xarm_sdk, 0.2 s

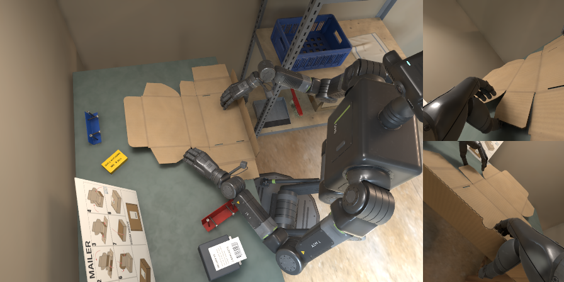R 406 -272 813, 7 3 -100, 82 56 8, 90, tips 15 -6 124, 21 100 125, 4 99 125, -12 100 122, -28 100 105. L 511 55 834, 54 -30 -79, -69 38 -61, 50, tips 13 -14 124, 21 -79 125, 4 -79 125, -12 -80 122, -27 -82 109. Base. Camera 429 549 1960, 3 -47 -88, -97 -23 9
right.set_servo_cartesian([405.6, -271.8, 812.8, 175.6, 0.8, 124.2])
right.set_gripper_position(798)
right.move_thumb(15.1, -5.6, 124.3)
right.move_index(21.0, 99.6, 125.2)
right.move_middle(3.6, 99.5, 125.0)
right.move_ring(-12.5, 100.3, 121.7)
right.move_little(-28.2, 100.0, 104.6)
left.set_servo_cartesian([510.8, 55.2, 834.2, -142.2, 0.1, -118.9])
left.set_gripper_position(445)
left.move_thumb(13.4, -13.7, 124.1)
left.move_index(21.3, -78.9, 125.4)
left.move_middle(4.3, -79.0, 125.4)
left.move_ring(-12.4, -80.3, 121.7)
left.move_little(-27.5, -81.8, 109.1)
base.move(0.0, 0.0, 0.0)

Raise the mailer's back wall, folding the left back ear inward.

right.set_servo_cartesian([401.3, -272.0, 803.4, 178.0, 0.1, 124.3])
right.set_gripper_position(666)
right.move_thumb(15.0, -5.5, 124.3)
right.move_index(21.0, 99.0, 124.9)
right.move_middle(4.5, 89.2, 126.4)
right.move_ring(-12.5, 100.2, 121.7)
right.move_little(-28.2, 100.3, 104.6)
left.set_servo_cartesian([512.0, 51.8, 833.6, -142.1, 0.0, -118.8])
left.set_gripper_position(441)
left.move_thumb(15.6, -14.1, 125.0)
left.move_index(21.2, -78.7, 125.5)
left.move_middle(4.3, -79.6, 125.0)
left.move_ring(-12.4, -80.6, 121.6)
left.move_little(-27.4, -82.1, 109.1)
